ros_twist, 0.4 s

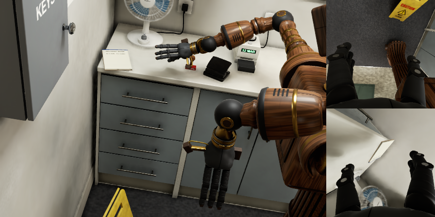R 641 -574 1004, 86 -9 -50, 41 71 58, 126, tips 0 -76 145, 23 74 147, 0 74 147, -23 103 129. L 434 371 1165, 0 0 -100, 0 -100 0, 126, tips 0 76 145, 23 -74 147, 0 -74 147, -23 -74 147. Camera 584 1136 1949, 1 -81 -59, -99 -10 12

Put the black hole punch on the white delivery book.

right_twist: {linear: {x: -0.038, y: 0.006, z: 0.011}, angular: {x: -0.15, y: 0.06, z: -0.40}}
right_gripper: {position: 0.126}
right_thumb: {thumb_x: 0.000, thumb_y: 0.000, thumb_z: 0.000}
right_index: {index_x: 0.000, index_y: 0.000, index_z: 0.000}
right_middle: {middle_x: 0.000, middle_y: 0.000, middle_z: 0.000}
right_ring: {ring_x: 0.000, ring_y: 0.000, ring_z: 0.000}
left_twist: {linear: {x: 0.000, y: 0.000, z: 0.000}, angular: {x: 0.00, y: 0.00, z: 0.00}}
left_gripper: {position: 0.126}
left_thumb: {thumb_x: 0.000, thumb_y: 0.000, thumb_z: 0.000}
left_index: {index_x: 0.000, index_y: 0.000, index_z: 0.000}
left_middle: {middle_x: 0.000, middle_y: 0.000, middle_z: 0.000}
left_ring: {ring_x: 0.000, ring_y: 0.000, ring_z: 0.000}
